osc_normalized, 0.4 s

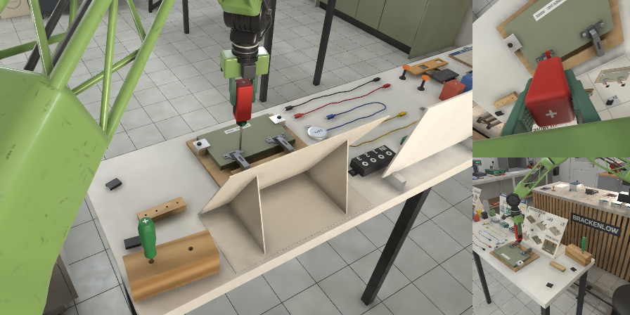R 1030 -155 201, 0 0 -100, 39 -92 0, 41. Base. Camera 154 -231 776, 75 7 -66, 13 -99 3

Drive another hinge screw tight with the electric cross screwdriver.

[0.002, 0.005, -0.009, 0.000, 0.000, 0.000, 0.43, 0.000, 0.000, 0.000]
